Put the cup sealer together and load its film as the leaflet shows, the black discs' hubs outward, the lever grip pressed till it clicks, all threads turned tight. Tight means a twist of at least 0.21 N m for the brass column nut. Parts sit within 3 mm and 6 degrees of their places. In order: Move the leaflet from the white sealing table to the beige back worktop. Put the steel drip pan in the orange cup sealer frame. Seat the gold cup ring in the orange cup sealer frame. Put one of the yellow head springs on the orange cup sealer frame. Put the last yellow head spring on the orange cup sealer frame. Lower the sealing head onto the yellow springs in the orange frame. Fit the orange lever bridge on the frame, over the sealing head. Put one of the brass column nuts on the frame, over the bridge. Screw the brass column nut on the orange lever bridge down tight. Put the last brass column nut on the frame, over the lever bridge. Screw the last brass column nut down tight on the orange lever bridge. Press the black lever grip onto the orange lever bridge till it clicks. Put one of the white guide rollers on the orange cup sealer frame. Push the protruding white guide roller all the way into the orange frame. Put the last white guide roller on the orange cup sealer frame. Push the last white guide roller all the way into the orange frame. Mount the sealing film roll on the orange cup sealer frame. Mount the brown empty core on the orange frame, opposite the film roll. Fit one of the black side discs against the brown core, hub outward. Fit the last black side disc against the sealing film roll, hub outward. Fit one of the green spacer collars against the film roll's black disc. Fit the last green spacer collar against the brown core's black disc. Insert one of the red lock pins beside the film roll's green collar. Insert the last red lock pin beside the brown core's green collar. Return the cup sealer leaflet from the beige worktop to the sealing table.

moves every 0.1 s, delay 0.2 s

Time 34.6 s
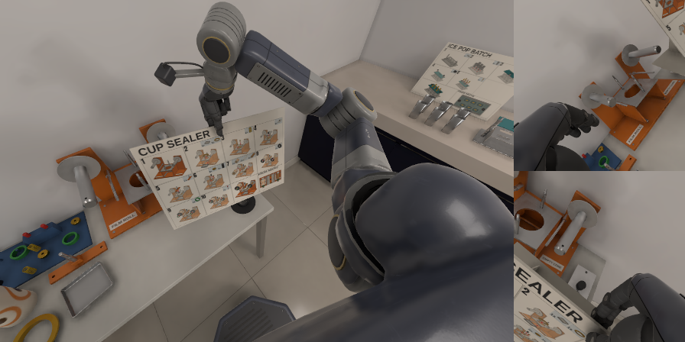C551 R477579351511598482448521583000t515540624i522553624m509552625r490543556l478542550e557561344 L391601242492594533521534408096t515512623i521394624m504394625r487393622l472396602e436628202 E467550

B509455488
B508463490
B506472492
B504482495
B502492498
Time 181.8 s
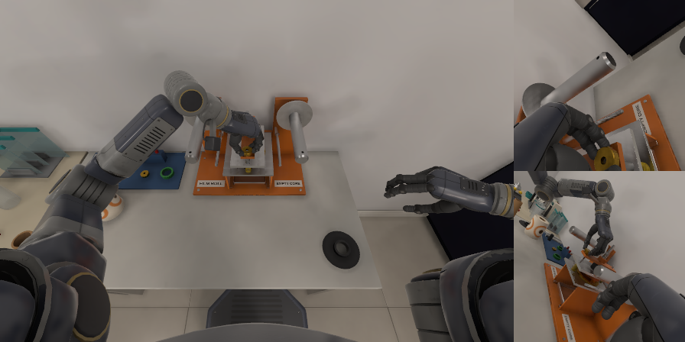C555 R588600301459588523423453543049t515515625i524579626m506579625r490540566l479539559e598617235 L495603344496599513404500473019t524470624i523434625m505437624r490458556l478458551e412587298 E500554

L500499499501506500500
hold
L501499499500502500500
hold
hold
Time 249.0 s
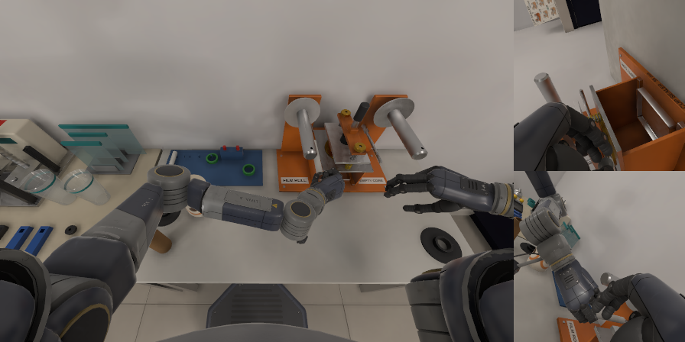C555 R588600301459588523423453543049t515515625i524579626m506579625r490540566l479539559e598617235 L553623337500542591400500500009t515465624i524442625m506441626r490460566l478461559e451595306 E500554

L499499517e499494503
L499499513
L498499510m500502499
L498499505
hold
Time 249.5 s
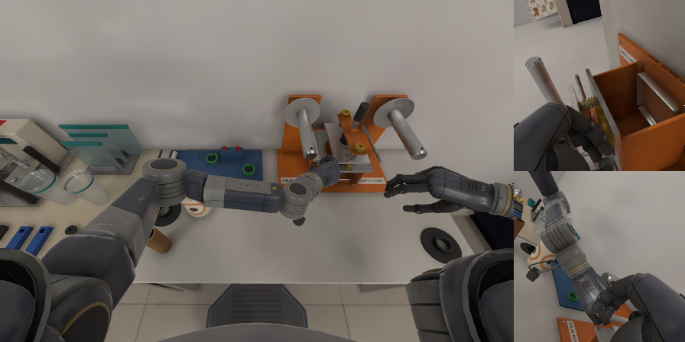C555 R588600301459588523423453543049t515515625i524579626m506579625r490540566l479539559e598617235 L553623346500542591400500500009t515465624i524442625m506441625r490460566l478461559e450592308 E500554

hold
L498500495t500505500i500495500m499497499
L499500489t500511500i500489500m499490499
L499499480m499489500
L498498473m500493501
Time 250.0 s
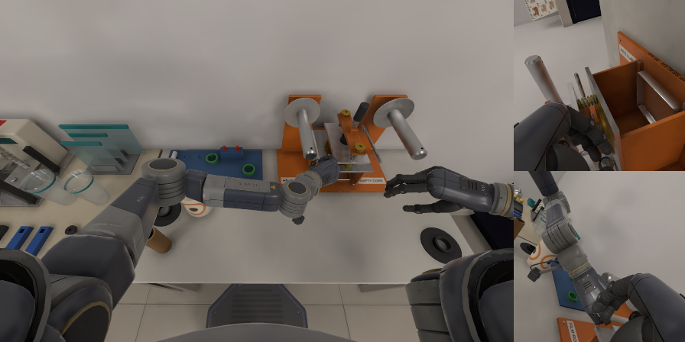C555 R587600301459588523423453543049t515515625i524579626m506579625r490540566l479539559e598617235 L553624345500542591400500500018t515470624i524436625m506437624r490460566l478461559e450592308 E500554

L493492467499500500500m501499501e500502499
L486483465497500500500
L477472471495499500500
L469464477494499500500
L463462483493500500500
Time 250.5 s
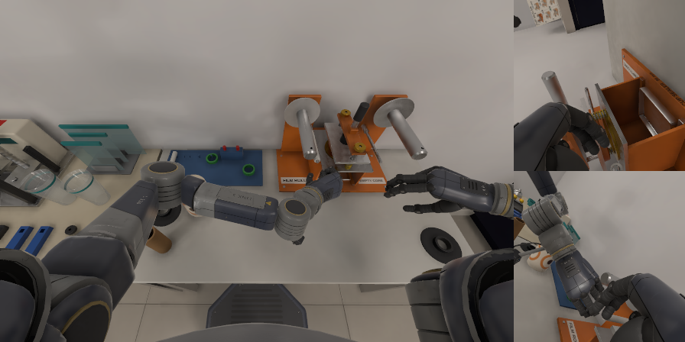C555 R588600301459588523423453543049t515515625i524579626m506579625r490540566l479539559e598617235 L547617329500546589400501500030t515476624i524431625m507431625r490460566l478461559e447593307 E500554

L459464487492500500500e469484504
L455470493492500500500e461483500
L451477500492500500500e451486492
L448485508492500500500e442489482
L447492514493500500500e437488473
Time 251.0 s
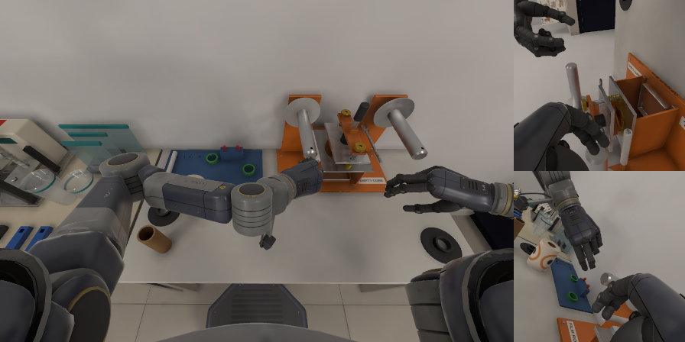C555 R588600301459588523423453543049t515515625i524579626m506579625r490540566l479539559e598617235 L525600323501558581400501500030t515476624i524431625m507431625r490460566l478461559e427586306 E500554

L447496517493500500500e438485466
L447498517493500500500e442484459
L448499517493500500500e449480456
L448499518493500500500
L448499518492500500500
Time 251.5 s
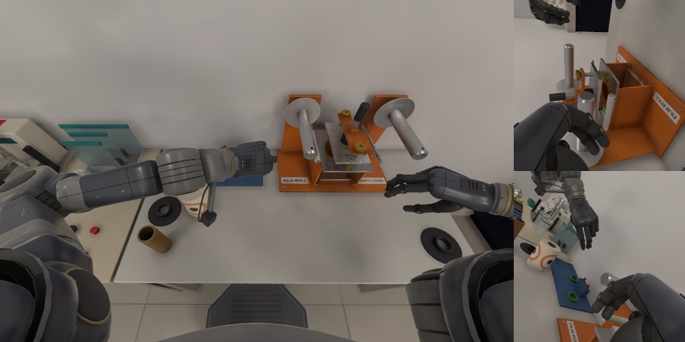C555 R588600301459588523423453543049t515515625i524579626m506579625r490540566l479539559e598617235 L499598330502568574400501501030t515476624i524431625m507431625r490460566l478461559e400580291 E500554

L448499518492499500500
L449499518493499500500
L449499518493500500500
L449499518493501500500
L450500517493501499500
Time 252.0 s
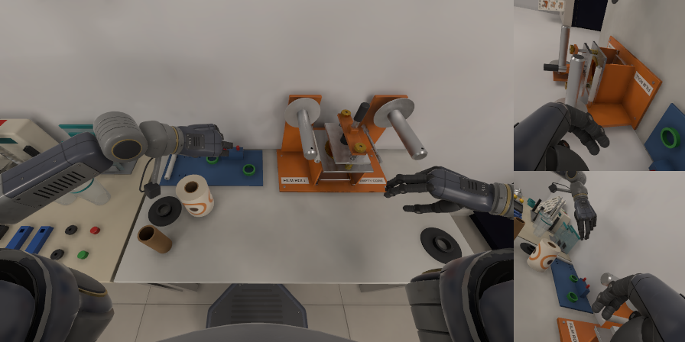C555 R588600302459588523423453543049t515515625i524579626m506579625r490540566l479539559e598617235 L468598342501578563400502500030t515476624i524431625m507431625r490460566l478461559e381569265 E500554

L450502517493500499500
L450505518492500500500e500501499
L452511519492500501500e501499505
L455518519492500501500e503502509
L459527518492500500500e505506512
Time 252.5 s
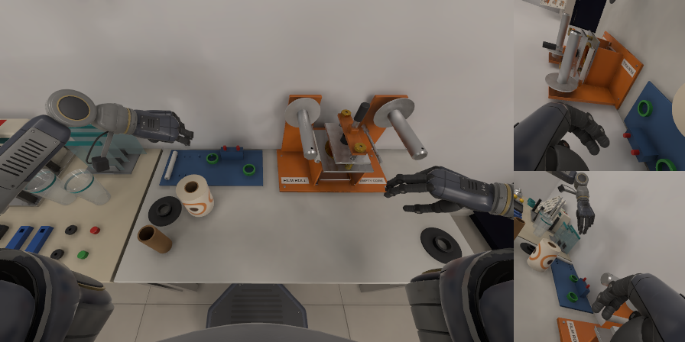C555 R588600302459588523423453543049t515515625i524579626m506579625r490540566l479539559e599617235 L440601351503586551400503500030t515476624i524431625m507431625r490460566l478461559e380572261 E500554

L464534517492500500500e507508515
L469539516493500500500e509510519
L472542516493500501500e511510521
L474544515493500501500e513510523
L477545514494500501500e515509525
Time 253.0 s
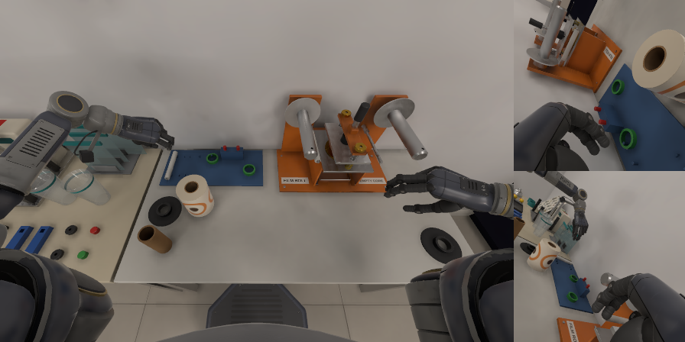C555 R588600301459588523423453543049t515515625i524579626m506579625r490540566l479539559e599617235 L422618360504592539400504501030t515476624i524431625m507431625r490460566l478461559e383575267 E500554

L481546511495500500500e517511523
L486544508496500500500e518512521
L493537503e514512514
L498527500
L499514499
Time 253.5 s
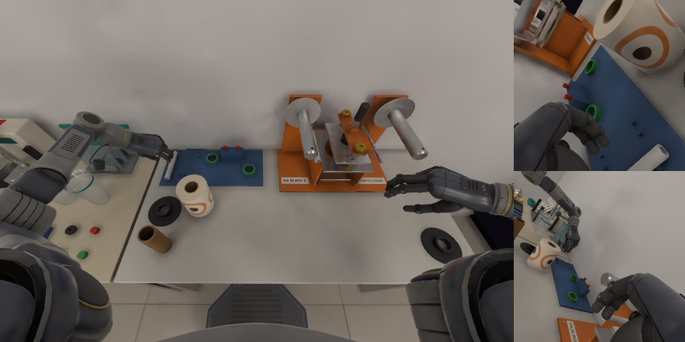C555 R588600301459588523423453543049t515515625i524579626m506579625r490540566l479539559e599617235 L412645366505596529400505501030t515476624i524431625m507431625r490460566l478461559e393583281 E500554

hold
hold
hold
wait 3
L501498500
hold
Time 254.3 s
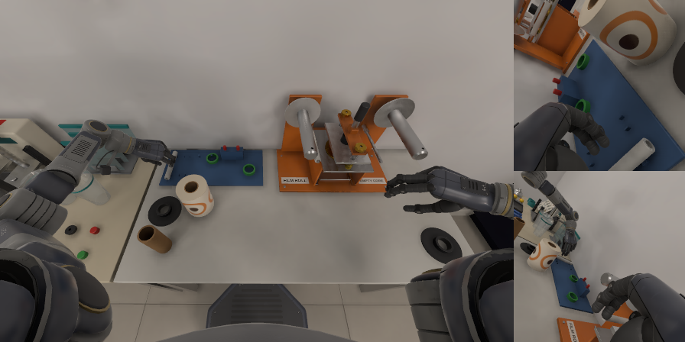C555 R588600301459588523423453543049t515515625i524579626m506579625r490540566l479539559e599617235 L411649366504596529400504501030t515476624i524431625m507431625r490460566l478461559e394584281 E500554

L501499499
hold
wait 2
Le505510500
Le509517500
Le510516500
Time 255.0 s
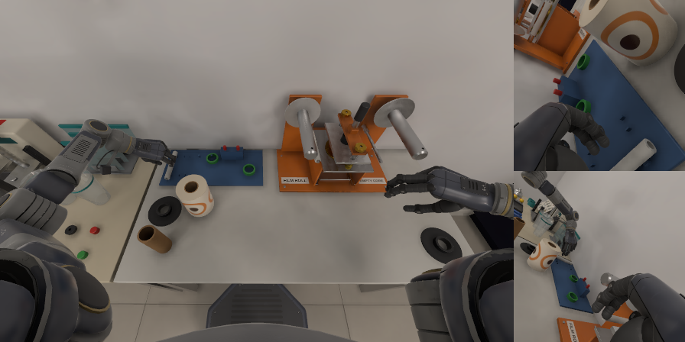C555 R588600301459588523423453543049t515515625i524579626m506579625r490540566l479539559e599617235 L412649366504596529400504501030t515476624i524431625m507431625r490460566l478461559e395586281 E500554

Le511514501
Le512514502
Le512514503
Le512513503
Le513511504
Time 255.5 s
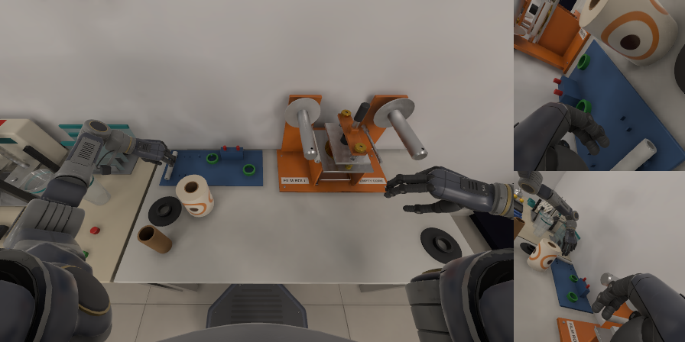C555 R588600301459588523423453543049t515515625i524579626m506579625r490540566l479539559e599617235 L412649366504596529400504501030t515476624i524431625m507431625r490460566l478461559e401595282 E500554

Le513510505
Le514509505
Le513508505
hold
hold
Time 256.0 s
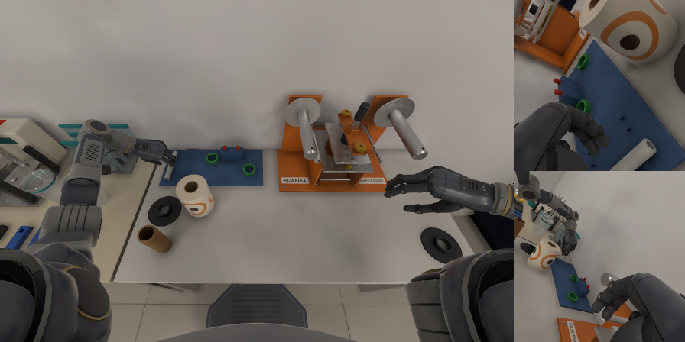C555 R588600301459588523423453543049t515515625i524579626m506579625r490540566l479539559e599617235 L412649366504595529400504501030t515476624i524431625m507431625r490460566l478461559e408600284 E500554

hold
L500507499t500501500i500499500m500498500
L500516500500499501500
L501519500
L501517499
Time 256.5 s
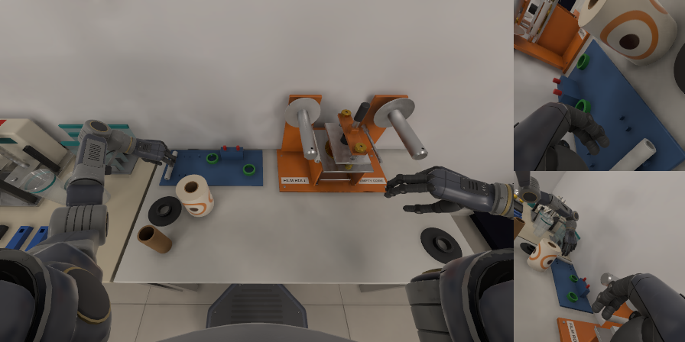C555 R588600301459588523423453543049t515515625i524579626m506579625r490540566l479539559e599617235 L412650366504596529400504501030t515476624i524430625m507430625r490460566l478461559e408601284 E500554

L500514499
L500510499
L500504499
hold
hold
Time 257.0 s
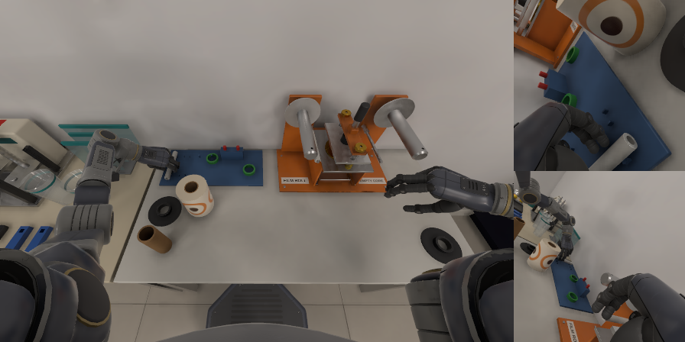C555 R588600301459588523423453543049t515515625i524579626m506579625r490540566l479539559e599617235 L412659366503596529400503500032t515477624i524430625m507429625r490460566l478461559e410602285 E500554

hold
Li499499500
L500501499
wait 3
Lt500496501i501503501m500505500
hold
Lt500496500i500505500m500505500
Lt500494500i500507500m500505500
Li500507500m500505500
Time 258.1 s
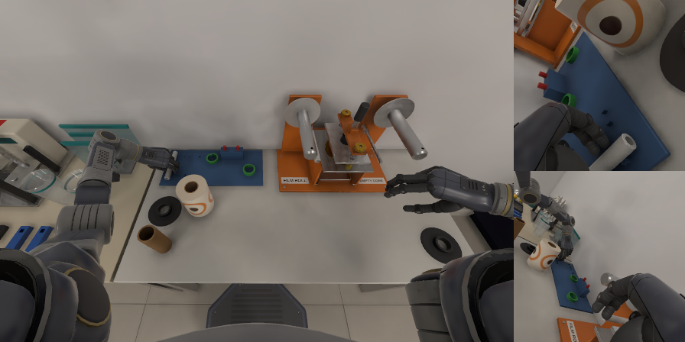C555 R588600301459588523423453543049t515515625i524579626m506579625r490540566l479539559e598617235 L412659366503596529400504500026t515473625i524431626m507433625r490460566l478461559e410602285 E500554

Lt500495500i500507500m500506500
Lt500500499i500508499m500506500
Li500508499m500501499
Lt500494499i500503499m499502499
Lt501486497i499504498m499504498r500500499l501500499
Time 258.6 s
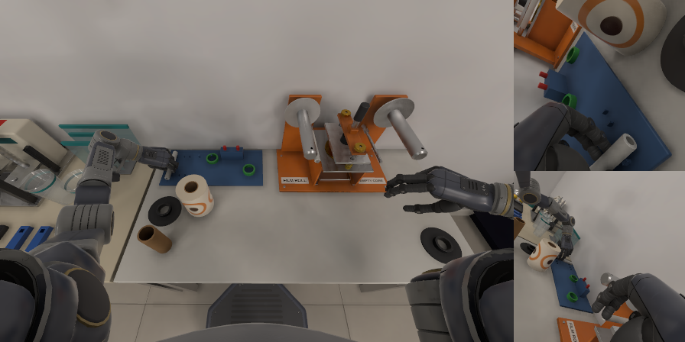C555 R588600302459588523423453543049t515515625i524579626m506579625r490540566l479539559e598617235 L412659366503596529400504500016t515471625i524440626m507440626r490460566l478461559e410602285 E500554

Lt502481495i499506497m499507497r500500497l501500497
Lt502481494i499509497m500508496
Lr500500497l501500497
Lt502483495i498509497m500508497r500500497
Ll500500498
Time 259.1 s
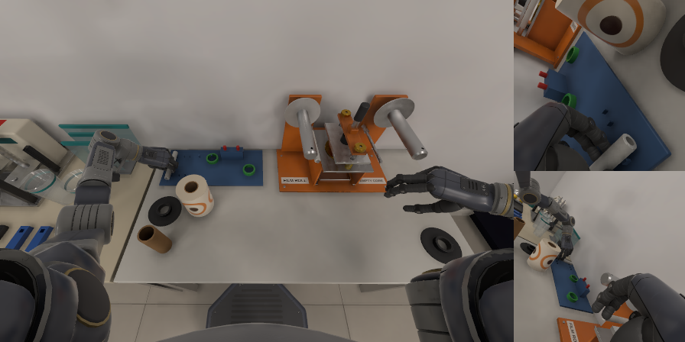C555 R588600301459588523423453543049t515515625i524579626m506579625r490540566l479539559e598617235 L412659366503596529400504500014t515468624i524439626m506440625r490460563l479461557e410602285 E500554

Lr500500497l500500498
hold
L499496499r500499497l500499498
L499487499
L500474499t502485496i499508498m499507498l500499498
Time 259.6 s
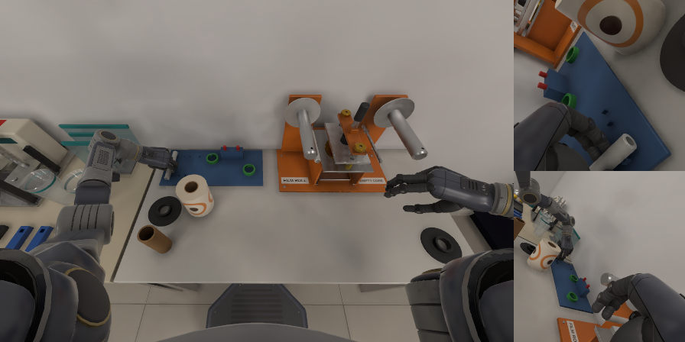C555 R588600301459588523423453543049t515515625i524579626m506579625r490540566l479539559e598617235 L412659366503596529400503500014t515469624i524440626m506440625r490460559l479461554e410602285 E500554

L500462499t501488497i499507498m500506498r499499499
L501455499l500499499
L501452499m500506497r500499499
L500453499r500499499
L500453500t502487496r500498499
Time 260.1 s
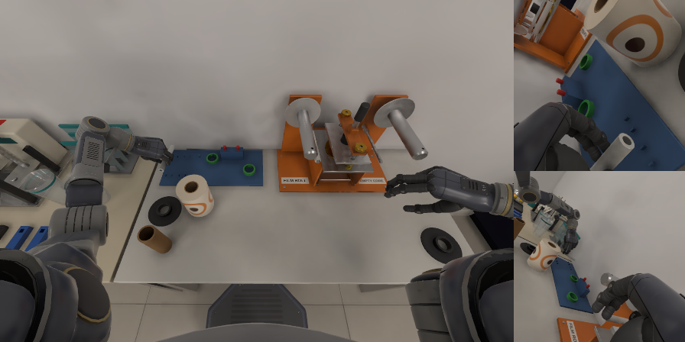C555 R588600301459588523423453543049t515515625i524579626m506579625r490540566l479539559e599617235 L412641366503596529400503500014t515469625i524439626m507440626r490458557l478459551e407600284 E500554

L501453499
L501454499e491482507
L500461499
L500471499
L500482499
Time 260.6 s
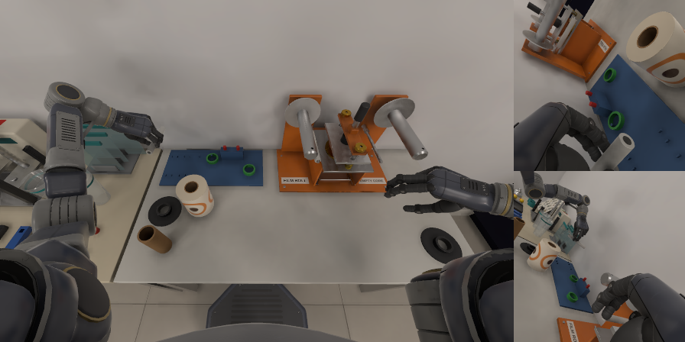C555 R588600301459588523423453543049t515515625i524579626m506579625r490540566l479539559e599617235 L412615366503596529400503500014t515469625i524439626m507440625r490457556l478458551e403591287 E500554

hold
hold
hold
B499498500
B495490500
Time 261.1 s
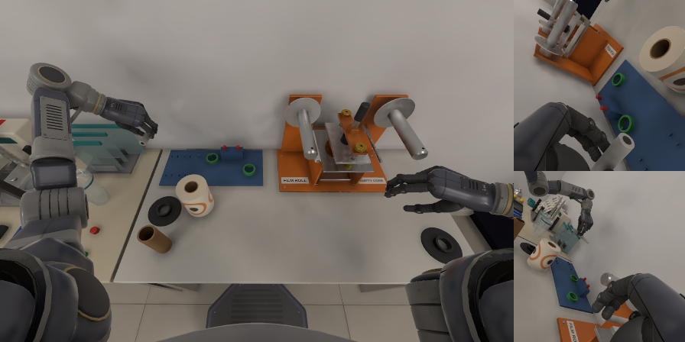C555 R588599301459588523423453543049t515515625i524579626m506579625r490540566l479539559e599617235 L412609366503596529400503500014t515469625i524439626m507440625r490457556l478458551e402589288 E500554

B489480500
B483469500
B479461500
B475453501
B472448501
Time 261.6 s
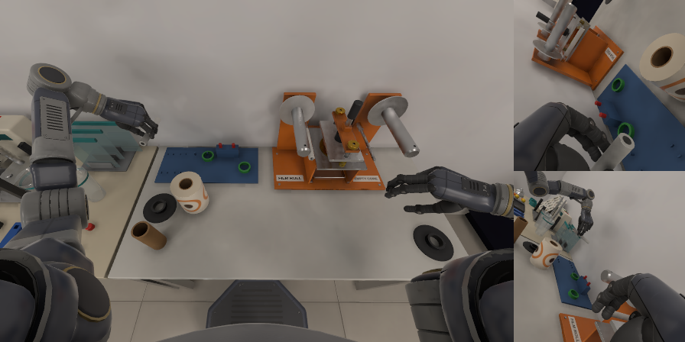C555 R589599301459588523423453543049t515515625i524579626m506579625r490540566l479539559e603617233 L413610365503596529400504500014t515469625i524439626m507440625r490457556l478458551e406590286 E500554

B471445500
B470444500
B470445501
B472448501
B475452500
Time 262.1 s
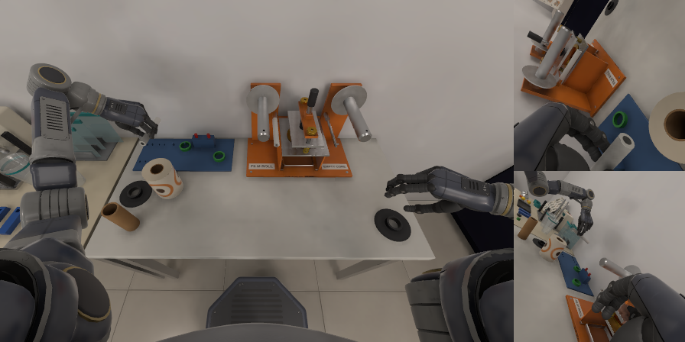C555 R588600301459588523423453543049t515515625i524579626m506579625r490540566l479539559e602617233 L412609366503596529400503500014t515469625i524439626m507440625r490457556l478458551e405589286 E500554

B478459500
B482468500
B487477500
B493487500
hold
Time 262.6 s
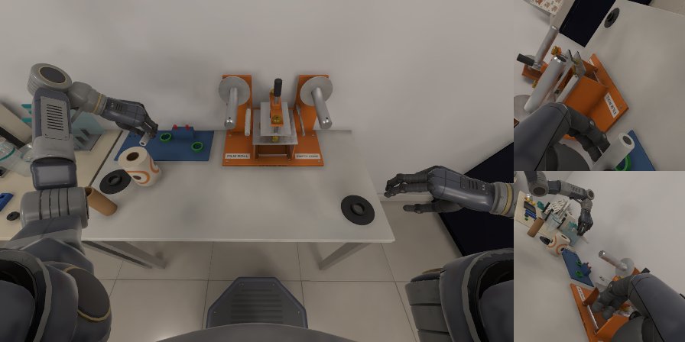C554 R587600302459588523423453543049t515515625i524579626m506579625r490540566l479539559e598617235 L411609366503596529400503500014t515469625i524439626m507440625r490457556l478458551e402589288 E500554

hold
hold
hold
hold
hold
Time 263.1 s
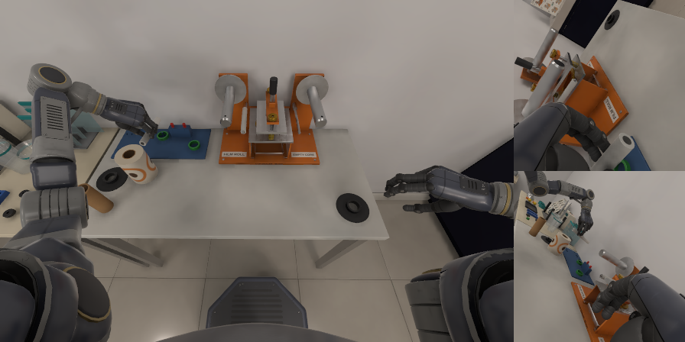C555 R588599301459588523423453543049t515515625i524579626m506579625r490540566l479539559e599617235 L412610366503596529400503500014t515469625i524439626m507440625r490457556l478458551e403589288 E500554

hold
hold
L510499493500500499500
L524497486
L536495480500500498500
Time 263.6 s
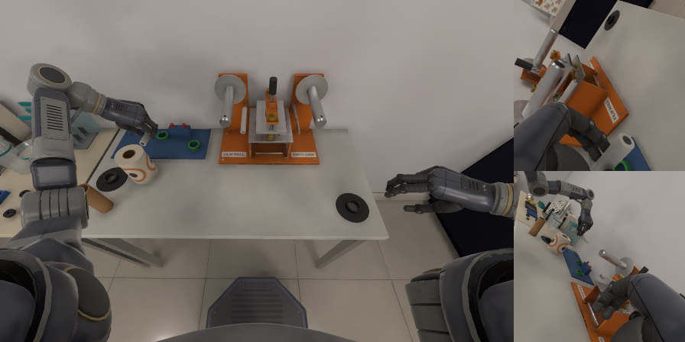C555 R588599301459588523423453543049t515515625i524579626m506579625r490540566l479539559e599617235 L412609366503596529400503500014t515469625i524439626m507440625r490457556l478458551e403591287 E500554

L544494476500500497500
L547495474500500496500t501486496e511524487
L547496473500500496500t502485495i499508497m499506497e505518485
L547495473500500496500t502483495i499509497m499507497e506516486
L548495473500501496500i498509497e511516491
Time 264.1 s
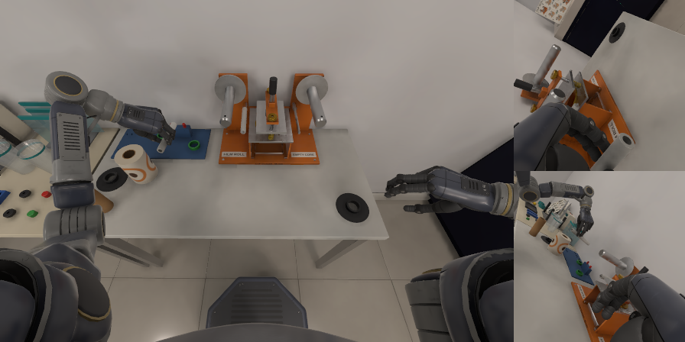C555 R588600301459588523423453543049t515515625i524579626m506579625r490540566l479539559e599617235 L435607354507595529400508500014t515469625i524439626m507440625r490457556l478458551e407603280 E500554

L549496474500501496500m500508497
L549496475500500497500t502485495i498508497m500506497
L549497477500500497500t501488496i499507498m500505498
L550499481499500496500
L552503486499500496500
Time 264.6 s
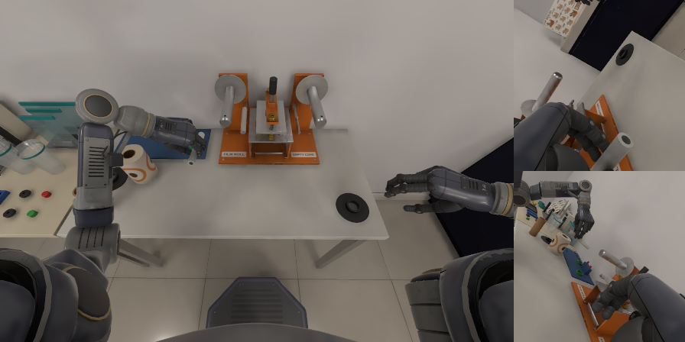C555 R588599301459588523423453543049t515515625i524579626m506579625r490540566l479539559e599617235 L462605341513595530401514500014t515468624i523439626m507440625r490457556l478458551e415612276 E500554

L552506492500500496500
L552508498501500496500t501487497
L552510503501500496500t502485495i499508497m499507497
L551513508500501496500t502483495i499509497
L550514511500500496500i498509497m499508497
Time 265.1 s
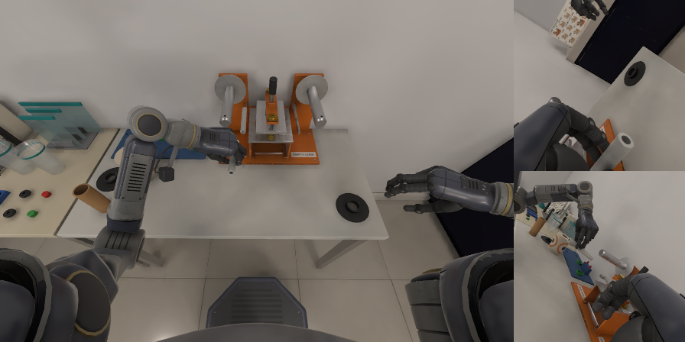C555 R588600301459588523423453543049t515515625i524579626m506579625r490540566l479539559e599617235 L491608336519594529402520500014t515469624i524439626m507440626r490457556l478458551e426616279 E500554

L550514512501500497500
L550514512501500497500
L549515512501500496500
L549515512501500496500
L548514515501500496500
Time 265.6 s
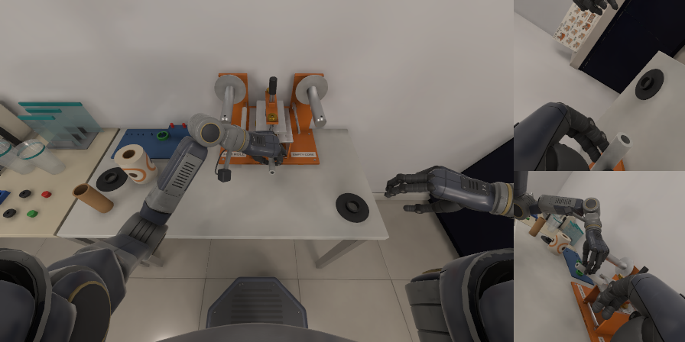C555 R588600301459588523423453543049t515515625i524579626m506579625r490540566l479539559e598617235 L517615342524593528403525500013t515468624i523439626m506440626r490457556l478458551e435615285 E500554

L543512518
L527508522501499498500
L510503524
L501499516
L498498505501500499500t501485496i499508498m500506497
